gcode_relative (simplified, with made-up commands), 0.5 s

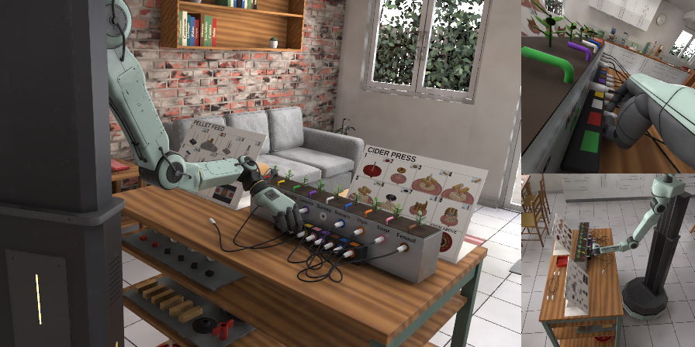R 478 -416 878, 5 -39 -92, -70 -67 25, 0, tips 19 42 129, 25 67 131, 8 54 75, -13 52 67. Base. Camera -909 -567 1468, 94 18 -28, 20 -98 5

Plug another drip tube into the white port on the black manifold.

G91 G1 X-8.7 Y4.8 Z-0.2 A-0.1 B0.0 C3.7 S0.5
M100 (thumb) -0.3 -1.3 1.1
M100 (index) 0.0 0.9 1.0
